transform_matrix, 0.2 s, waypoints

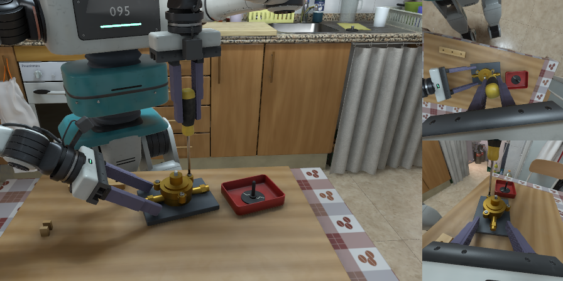R 415 -54 43, 13 79 -60, 99 -16 0, 76. L 408 45 213, 1 0 -100, 8 100 0, 28. Base. Camera 1007 -244 484, -77 45 -45, 50 87 0
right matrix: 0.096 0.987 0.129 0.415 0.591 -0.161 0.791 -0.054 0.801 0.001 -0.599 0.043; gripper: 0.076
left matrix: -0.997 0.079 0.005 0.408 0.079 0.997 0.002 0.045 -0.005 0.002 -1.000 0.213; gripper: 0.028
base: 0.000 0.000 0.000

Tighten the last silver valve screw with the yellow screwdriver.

right matrix: 0.096 0.987 0.126 0.414 0.609 -0.158 0.777 -0.056 0.787 0.002 -0.617 0.032
left matrix: -0.996 0.088 0.005 0.409 0.088 0.996 0.002 0.045 -0.005 0.002 -1.000 0.218; gripper: 0.000
